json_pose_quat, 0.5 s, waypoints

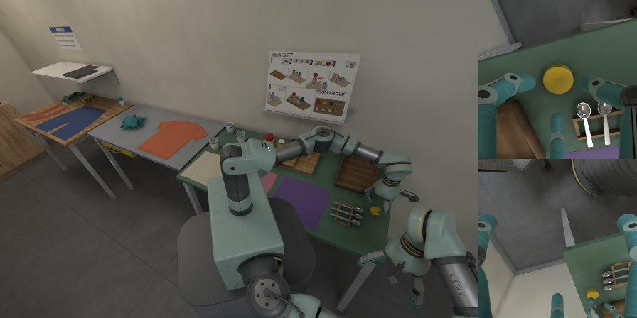R 410 -192 197, 0 0 -100, 0 100 0, 142, tips 0 -82 147, 71 41 147, -71 41 147. L 618 93 59, 3 0 -100, -44 -90 -2, 59, tips 0 37 146, 33 -19 146, -32 -19 147. Base. Camera 17 -368 892, 5 75 -66, 98 -18 -13
{"right": {"position": [0.410, -0.192, 0.197], "rotation": [0.001, 0.000, -1.000, 0.000], "gripper": 0.142, "thumb": [0.000, -0.082, 0.147], "index": [0.071, 0.041, 0.147], "middle": [-0.071, 0.041, 0.147]}, "left": {"position": [0.618, 0.093, 0.059], "rotation": [0.005, -0.975, 0.224, -0.014], "gripper": 0.059, "thumb": [0.000, 0.037, 0.146], "index": [0.033, -0.019, 0.146], "middle": [-0.032, -0.019, 0.147]}, "base": [0.000, 0.000, 0.000]}

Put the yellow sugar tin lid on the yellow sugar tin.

{"left": {"position": [0.618, 0.092, 0.014], "rotation": [0.004, -0.974, 0.224, -0.016], "index": [0.032, -0.019, 0.146]}}
